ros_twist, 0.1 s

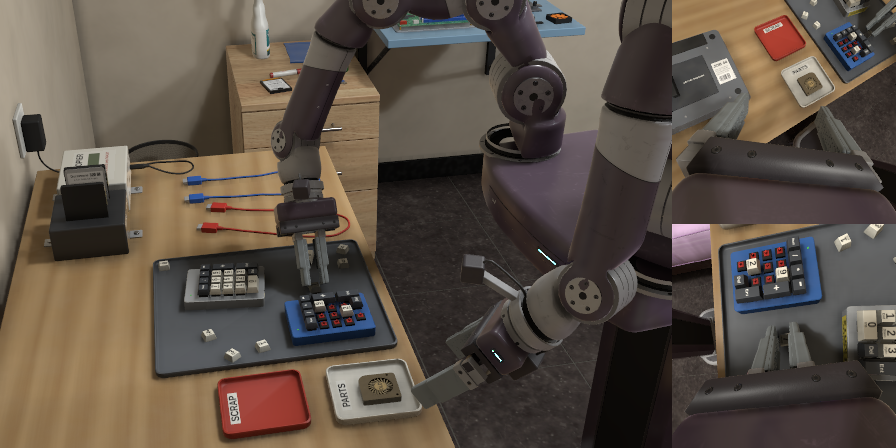R 416 -165 28, 4 60 -80, 100 -7 0, 18. L 367 219 137, 49 -47 -73, -72 -70 -3, 94. Base. Camera 716 924 791, -25 -82 -51, -95 30 0

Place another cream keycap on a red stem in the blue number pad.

right_twist: {linear: {x: 0.000, y: 0.000, z: 0.000}, angular: {x: 0.00, y: 0.00, z: 0.00}}
right_gripper: {position: 0.011}
left_twist: {linear: {x: 0.000, y: 0.000, z: 0.000}, angular: {x: 0.00, y: 0.00, z: 0.00}}
left_gripper: {position: 0.094}
cmd_vel: {linear: {x: 0.000, y: 0.000}, angular: {z: 0.00}}
